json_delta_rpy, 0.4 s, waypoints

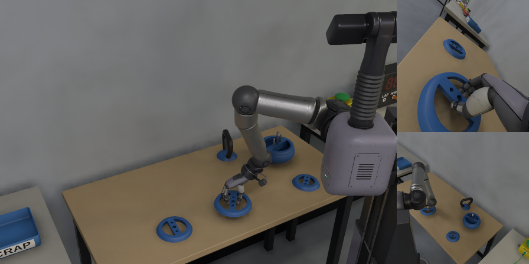R 365 -237 820, 1 12 -99, 100 -4 0, 18, tips 14 25 104, 17 55 105, 3 55 105, -10 54 102. Base. Camera 503 1086 1899, 0 -86 -51, -100 0 1

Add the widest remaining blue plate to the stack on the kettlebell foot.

{"arm": {"position": {"x": -74.7, "y": -123.0, "z": 68.8}, "rotation": {"roll": -0.3, "pitch": 0.0, "yaw": -14.7}, "grip": 0.04, "thumb": {"thumb_x": 2.0, "thumb_y": 29.7, "thumb_z": -13.3}, "index": {"index_x": -0.1, "index_y": -18.1, "index_z": -6.4}, "middle": {"middle_x": 0.1, "middle_y": -8.1, "middle_z": -3.1}, "ring": {"ring_x": -0.3, "ring_y": -4.4, "ring_z": -1.3}}, "base": {"forward": 0.0, "left": 0.1, "turn_left": 0.0}}
